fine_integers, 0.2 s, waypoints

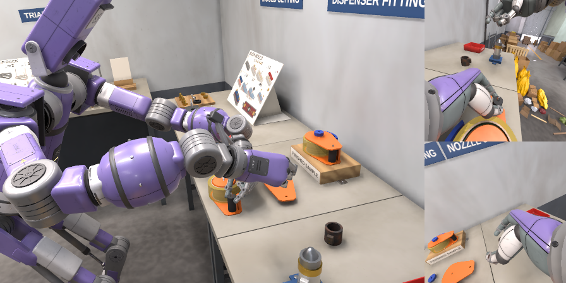R 698 -281 1009, 26 72 -64, 94 -34 0, 27, tips 15 17 124, 16 76 126, 6 43 74, -10 40 66. L 597 -138 849, -49 -45 -75, -68 73 0, 10, tips 15 -28 124, 15 -62 126, 6 -45 62, -10 -43 56. Camera 606 -928 1390, -6 91 -42, 100 3 -8
69838,-28078,100858,-20259,-14204,-9494,2724,1507,1746,12409,1551,7619,12553,618,4321,7436,-997,4036,6615,59660,-13838,84897,8915,-22742,3402,1032,1535,-2836,12444,1542,-6209,12567,645,-4528,6235,-992,-4300,5570

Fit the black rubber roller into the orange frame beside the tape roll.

69805,-28074,100886,-20259,-14203,-9494,2726,1505,1760,12456,1550,7610,12553,618,4318,7371,-976,4039,6673,59644,-13849,84904,8915,-22743,3404,1168,1537,-2813,12447,1542,-6409,12567,642,-4530,6226,-988,-4220,5621
